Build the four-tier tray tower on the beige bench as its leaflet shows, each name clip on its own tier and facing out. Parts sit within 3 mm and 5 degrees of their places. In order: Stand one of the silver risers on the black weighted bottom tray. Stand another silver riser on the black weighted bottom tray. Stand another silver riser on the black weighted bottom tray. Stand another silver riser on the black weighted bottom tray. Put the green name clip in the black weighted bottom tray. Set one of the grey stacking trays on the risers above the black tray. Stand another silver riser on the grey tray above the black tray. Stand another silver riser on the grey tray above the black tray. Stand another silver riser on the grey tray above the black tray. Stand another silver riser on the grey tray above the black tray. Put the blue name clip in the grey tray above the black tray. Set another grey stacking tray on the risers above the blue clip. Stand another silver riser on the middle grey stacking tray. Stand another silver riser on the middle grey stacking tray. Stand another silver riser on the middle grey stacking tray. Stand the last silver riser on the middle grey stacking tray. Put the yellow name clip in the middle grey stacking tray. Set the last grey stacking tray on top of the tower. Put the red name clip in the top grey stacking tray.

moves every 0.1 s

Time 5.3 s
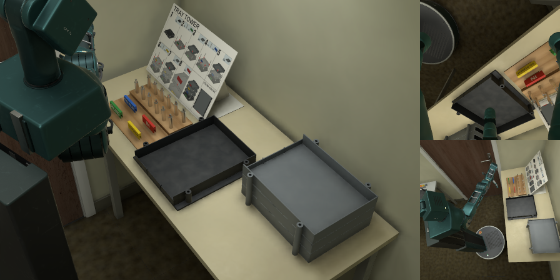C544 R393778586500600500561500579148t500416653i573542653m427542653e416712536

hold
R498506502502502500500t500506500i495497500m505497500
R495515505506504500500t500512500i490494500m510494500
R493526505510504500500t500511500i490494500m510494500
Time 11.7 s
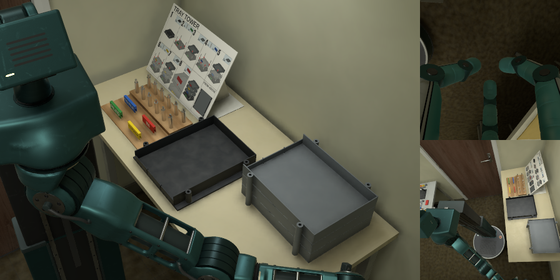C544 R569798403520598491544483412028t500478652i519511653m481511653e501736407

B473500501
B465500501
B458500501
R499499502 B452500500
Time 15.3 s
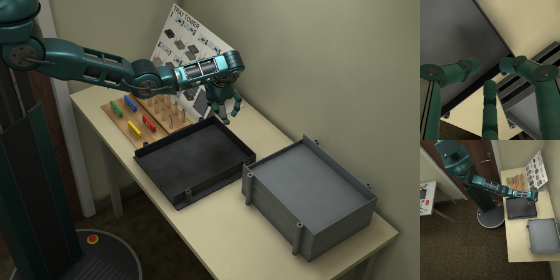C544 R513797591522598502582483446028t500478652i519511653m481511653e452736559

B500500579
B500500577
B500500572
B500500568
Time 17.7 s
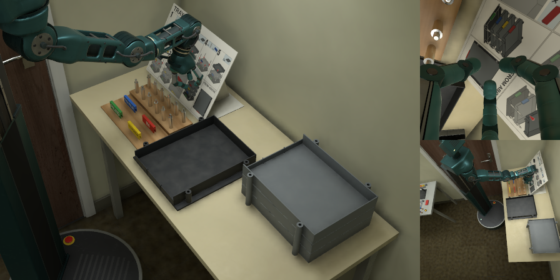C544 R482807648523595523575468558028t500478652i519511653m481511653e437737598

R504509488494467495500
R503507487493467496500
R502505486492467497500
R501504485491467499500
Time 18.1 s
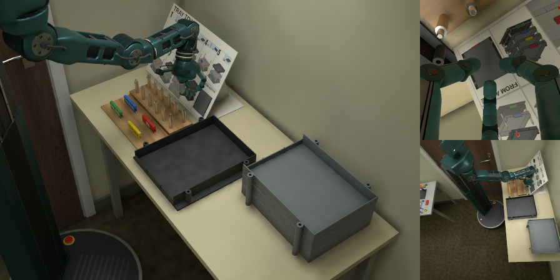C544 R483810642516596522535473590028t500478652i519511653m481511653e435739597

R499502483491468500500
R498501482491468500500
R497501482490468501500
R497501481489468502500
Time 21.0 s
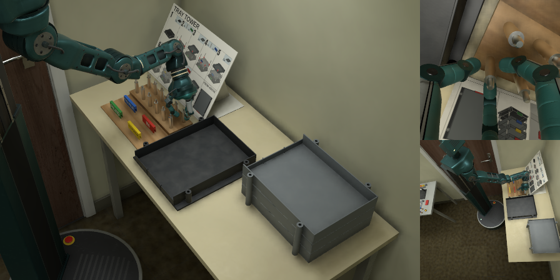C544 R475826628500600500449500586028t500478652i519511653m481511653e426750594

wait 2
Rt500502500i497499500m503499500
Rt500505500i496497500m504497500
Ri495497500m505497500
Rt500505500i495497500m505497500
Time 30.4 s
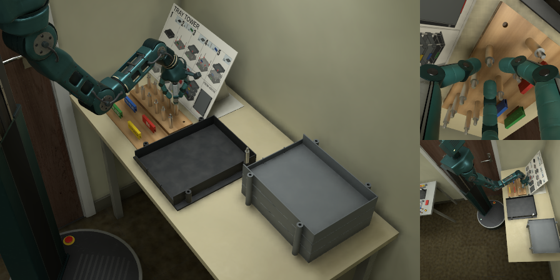C544 R468815639500600500420500440027t500478652i519511653m481511653e412767577

hold
R501506500
R502513500
R501518500
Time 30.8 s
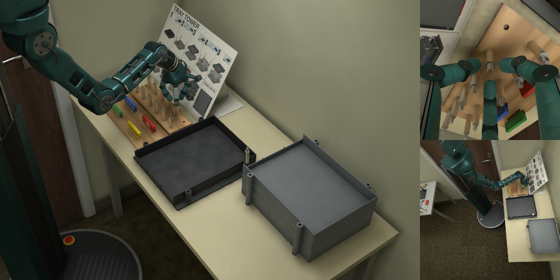C544 R468819639500600500420500441027t500478652i519511653m481511653e412767577

R501520500
R500518500
R500514500
R500507500
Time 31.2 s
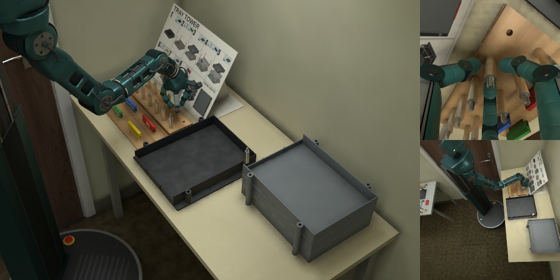C544 R468826639499600500420500441027t500478652i519511653m481511653e412767577

R500502500
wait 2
Rt500502500i497499500m503498500
Rt500505500i496497500m505497500
hold
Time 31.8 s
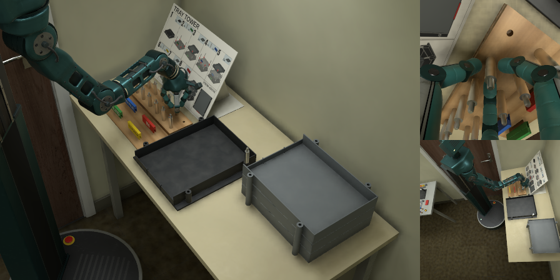C544 R468826639500600501420500441023t500480652i517510653m483510653e412767577

Rt500505500i495497500m505497500
Rt500505500i495497500m505497500
Rt500505500i495497500m505497500
Rt500505500i499499499m501499499
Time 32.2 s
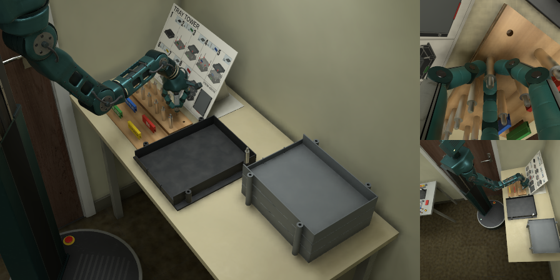C544 R468826639500600501420500441012t500486653i513507653m488507654e412767577

Rt500504498i493496496m507496496
Rt500508495i487493492m514492492
Rt500512493i482490489m518490489
hold
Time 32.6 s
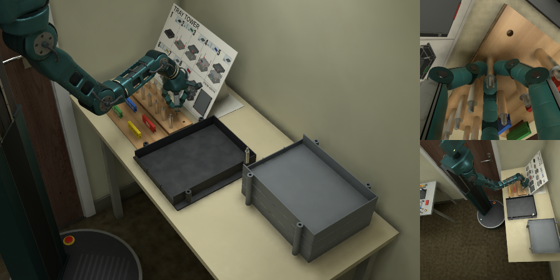C544 R468826639500600500420500441010t500487652i512507652m489507653e412767577

Rt500511494
hold
hold
R500490500
R500479500
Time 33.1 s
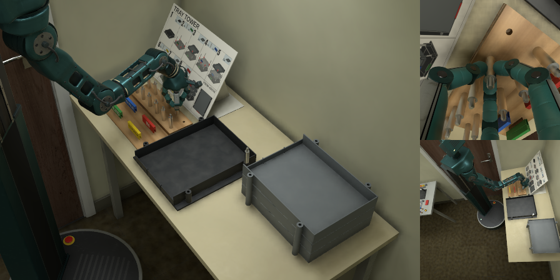C544 R468823639500600501420500441009t500487652i512507652m489506652e412767577

R500466500
R502457499
R509454498500502499500
R517459495501505499500
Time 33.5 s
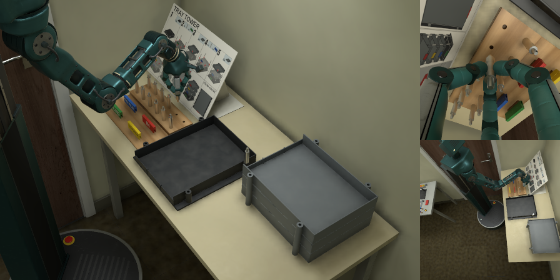C544 R470808638501600501419501442009t500487652i512507652m489506652e414766578

R529479487501509499500
R538500478500512500500
R538514474499512501500
R532520474499510501500
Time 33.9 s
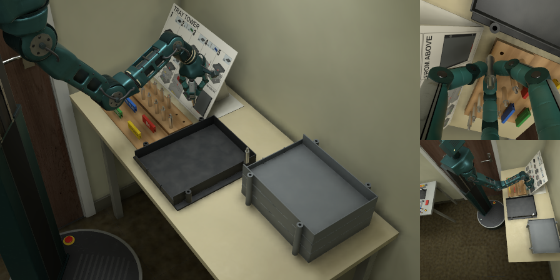C544 R486806629501600501410501457009t500487652i512507652m489506652e421763578

R522517480499508501500
R514512486499505500500
R507506493500503500500
R502502498500501500500
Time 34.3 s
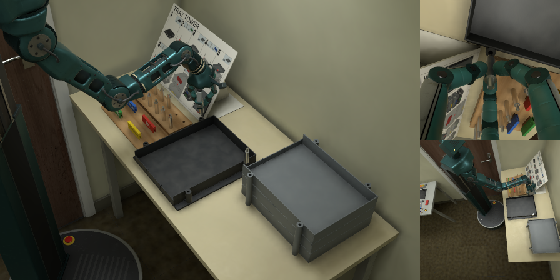C544 R492811624499600500407500463009t500487652i512507652m489506652e425762576

hold
hold
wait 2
R499501500500501500500
R499503500500502500500
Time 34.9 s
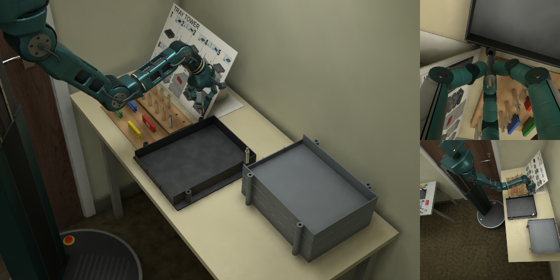C544 R492811624500600500407500464009t500487652i512507652m489506652e424762576

R499505500500503499500
R499505500500503499500
R499505500500502500500
R499505500
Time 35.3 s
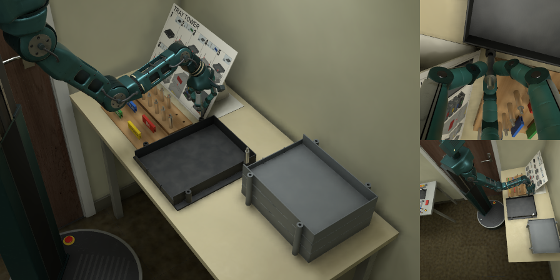C544 R491813624500600500405500467009t500487652i512507652m489506652e424762576

R500505500500501500500i483491490m517492490
Ri483491490m517492490
R500502500i483491490m517492490
R500502500i483491490m517492490
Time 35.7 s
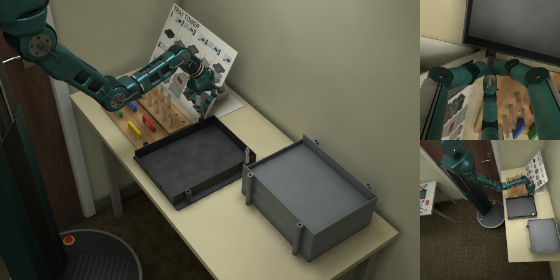C544 R491815624500600500405500468009t500487652i512507652m489506652e424762576

R500503499i483491490m517492490
R500503499i483491490m517492490
R500504500i483491490m517492490
R500505500i483491490m517492490
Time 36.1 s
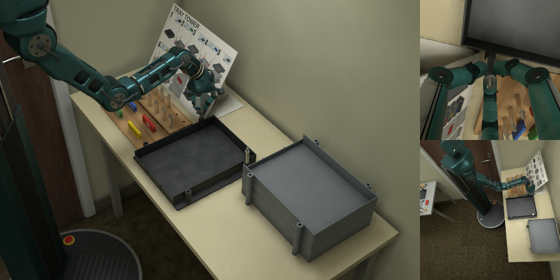C544 R491816624500600500405500468009t500487652i512507652m489506652e424762576

R500505500i483491490m517492490
R500505500i483491490m517492490
R500504500i483491490m517492490
Ri483491490m517492490
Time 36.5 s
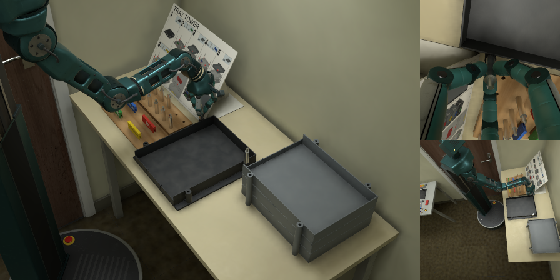C544 R491818624500600500405500468009t500487652i512507652m489506652e423763576

Ri483491490m517492490
Ri483491490m517492490
Ri483491490m517492490
Rt500507497i489495495m511495495
Rt500501499i498499499m502499499
Rt500499500i501500500m499500500
Rt500499500i501501500m499501500
Rt500498500i501501500m499501500
Rt500498500i502501500m498501500
Rt500494500i505503499m494503499
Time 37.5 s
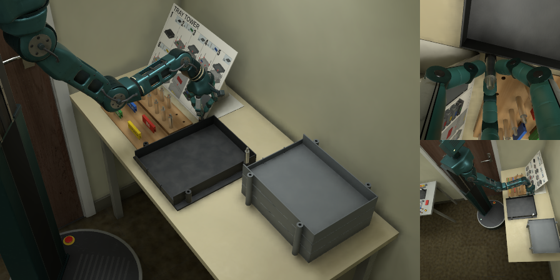C544 R491818624500600500405500468015t500484652i514508653m486508653e423763576

Rt500495500i504502499m495503499
Ri503502500m497502500
hold
hold
hold
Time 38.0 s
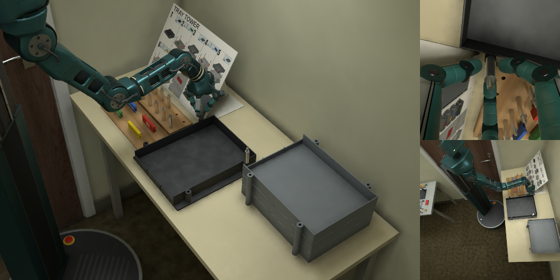C544 R491818624500600500405500468025t500479652i518510652m482510653e423763576

R500491500t500498500i501501500m499501500
R499480500500501500500
R497470500500505499500
R494466500500511499500
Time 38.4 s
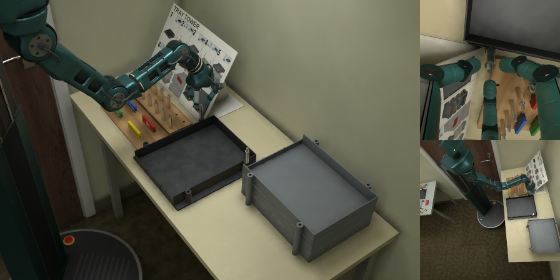C544 R491808624502600500404502473028t500478652i519511652m481511653e423763576

R483474498499520500500
R471487497499529501500
R463502495499533501500
R461512495499533502500
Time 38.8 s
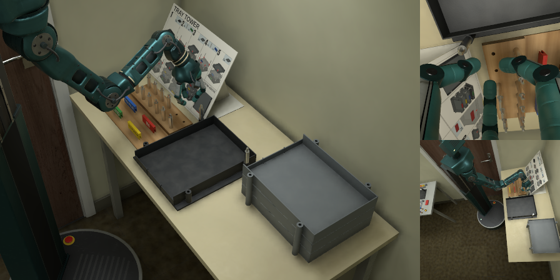C544 R478805622501600500401501516028t500478652i519511652m481511653e418764578

R463520495499531502500
R467523496500528501500
R475522497500521500500
R485516498500513500500
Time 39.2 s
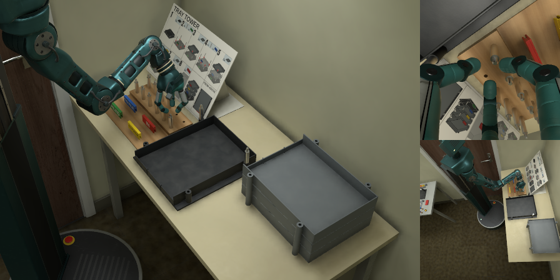C544 R465814620500600500414500551028t500478652i519511652m481511653e411767578

R493509499500506500500
hold
hold
hold
R500506500500500501500
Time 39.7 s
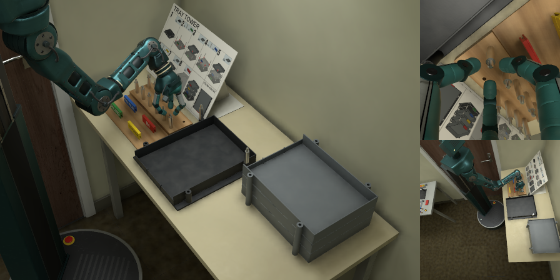C544 R464815620500600500415500553028t500478652i519511652m481511653e410768577

R500513500
R500518500
R499520500
R499519500
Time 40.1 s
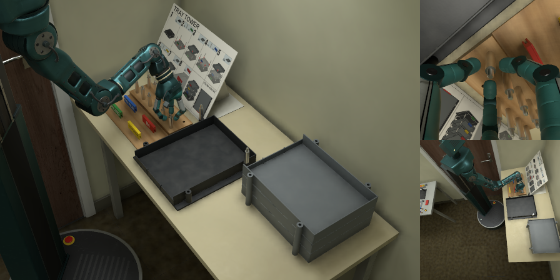C544 R464822620499600500415499553028t500478652i519511652m481511653e410768577

R500515500
R500508500
hold
hold
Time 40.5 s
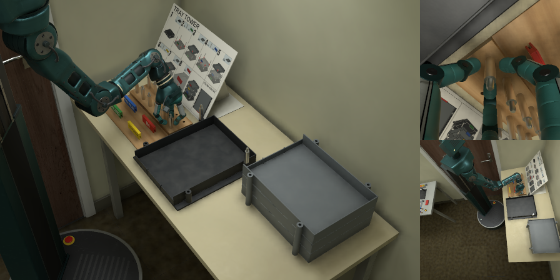C544 R464826620500600500415499553028t500478652i519511652m481511653e410768577

hold
Rt500504500i496498500m505497500
hold
Rt500504500i496498500
Rt500504500i496498500m505497499
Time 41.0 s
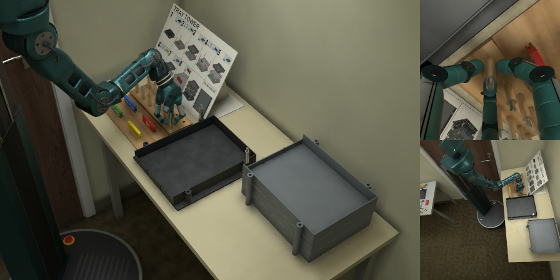C544 R464826620500600500415500553019t500482652i515509652m485508653e410768577

Rt500504500i496498500m505497499
Rt500504500i496498500m505497500
Rt500504500i496497500m504498500
Rt500502499i496498498m503498498
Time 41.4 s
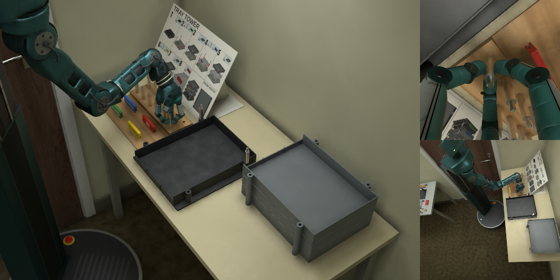C544 R464826620500600500415500553012t500485653i513507653m489507653e410768577

R500500500t500507496i490494494m510495494
Rt500511494i484491490m515491490
Rt500512494i484491490m516491490
Rm515491490
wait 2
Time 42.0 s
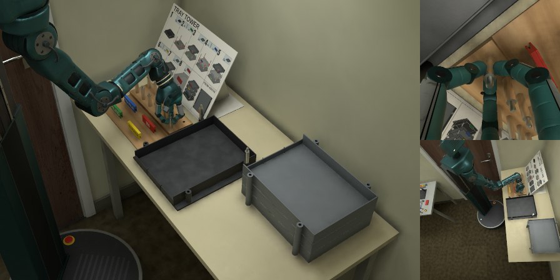C544 R464826620500600500415500553010t500486652i512507652m490506652e410768577

R500490500
R500479499
R501470494500499500500
R503465486501498501500
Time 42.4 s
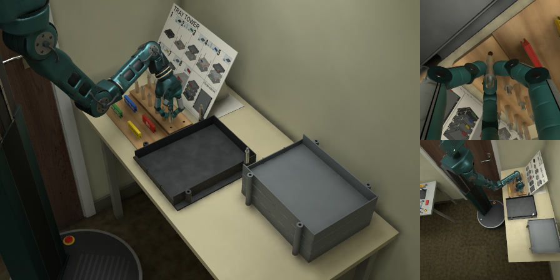C544 R464816619500600501415499552010t500486652i512507652m490506652e409768576

R507470472
R511479459500498502500
R512487451
R513492449500499501500
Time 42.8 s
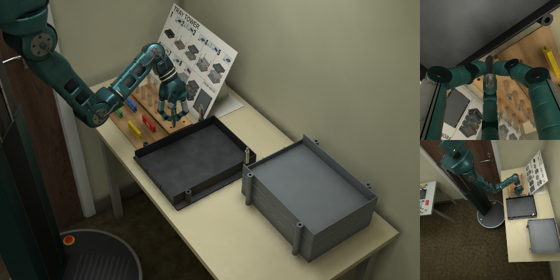C544 R469808600497600502414497550010t500486652i512507652m490506652e409771568

R512496449
R511497449499499500500
R511499449
R511500448
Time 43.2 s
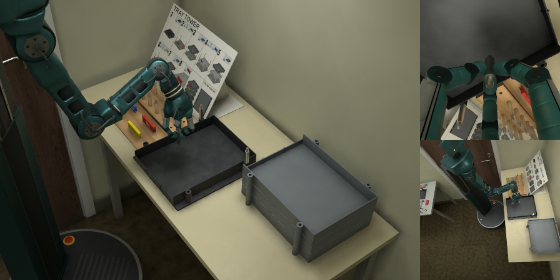C544 R474807578497600501413497549009t500486652i512507652m490506652e407774558

R511500448
R510501449
R510503449499499499500
R510504449
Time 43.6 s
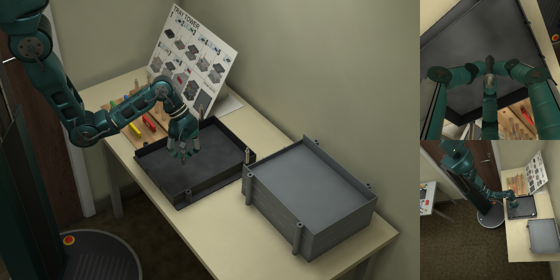C544 R479808555497600501413497549009t500486652i512507652m490506652e406775550

R509505451499500498500
R508507455
R506507465499500499500
R504505477499500499500
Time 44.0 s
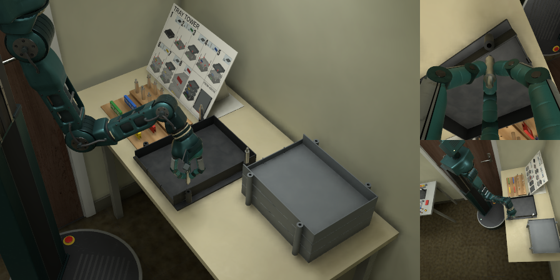C544 R482810537499600501413499549009t500486652i512507652m490506652e405775546

R502503489
hold
hold
hold
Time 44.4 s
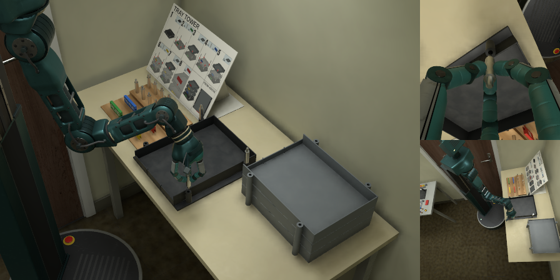C544 R482811536499600500413499549009t500486652i512507652m490506652e405775545

hold
R499501500499501499500
R499503501498502499500
R499504501498503500500
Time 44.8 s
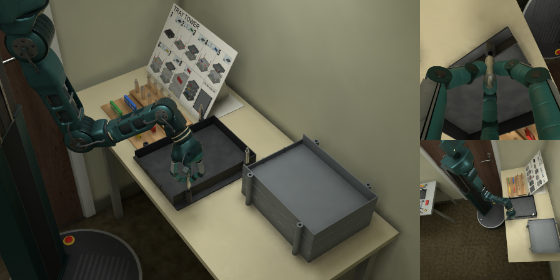C544 R482812536500600498414501551009t500486652i512507652m490506652e404776545

R499505501498504500500
R500505501498503500500
R500505501
R500504500
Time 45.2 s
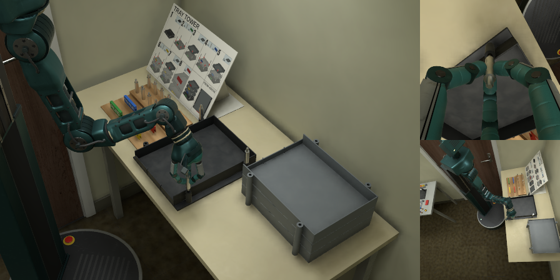C544 R482814536500600496415502553009t500486652i512507652m490506652e404776546

hold
R500502500
R500502500i486491491m514491491
R500503500
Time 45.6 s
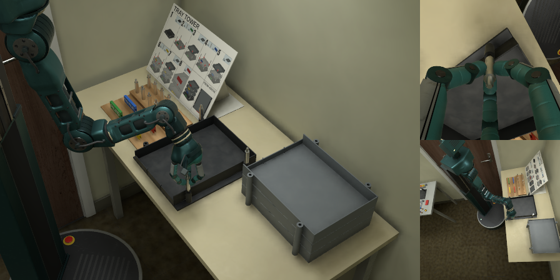C544 R482815536500600496415502553010t500486652i512507652m490506652e404776546

R500504500
R500504500
R500504500
R500505500
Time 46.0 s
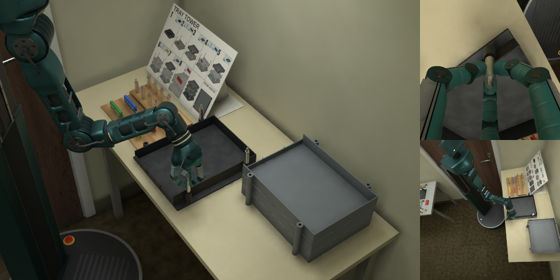C544 R482817536500600496415502553010t500486652i512507652m490506652e403776546

R500505500
R500503500
hold
Ri486491491m514491491
Ri486491491m514491491
Ri486491491m514491491
Rt500506497i493495496m507495496
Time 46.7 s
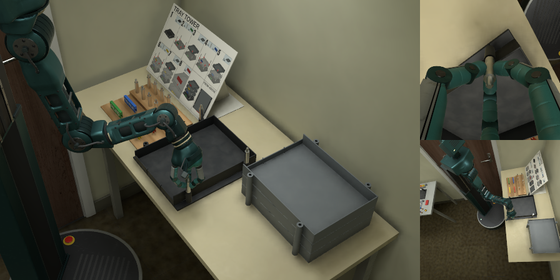C544 R482818536500600496415502553010t500486652i512507652m490506652e403776546

Rt500501500i499500500m501500500
Rt500499500i501500500m499500500
Rt500498500i501501500m499501500
Rt500498499i501501499m499501499
